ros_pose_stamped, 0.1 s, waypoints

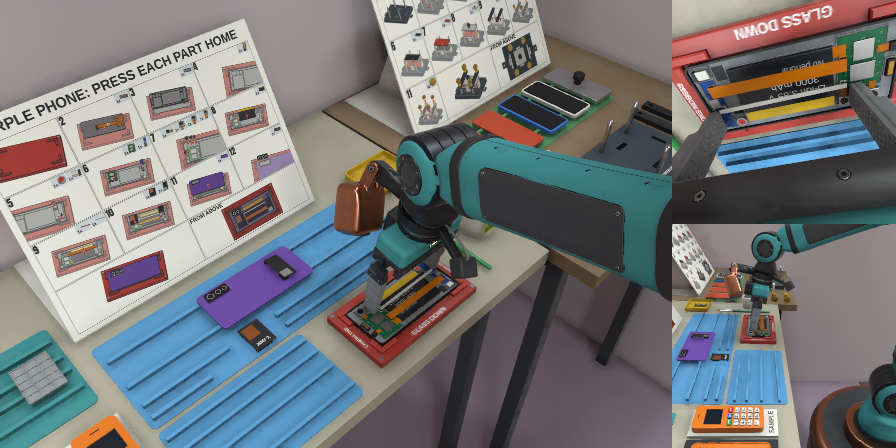R 453 -264 23, 16 -6 -99, 35 94 0, 110. Camera 264 336 702, 32 -66 -68, -90 -44 0
pose: {position: {x: 0.4533, y: -0.2641, z: 0.0231}, orientation: {x: 0.179, y: 0.980, z: -0.014, w: 0.083}}
gripper: {position: 0.1100}

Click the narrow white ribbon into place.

pose: {position: {x: 0.4507, y: -0.2630, z: 0.0291}, orientation: {x: 0.179, y: 0.983, z: -0.007, w: 0.041}}
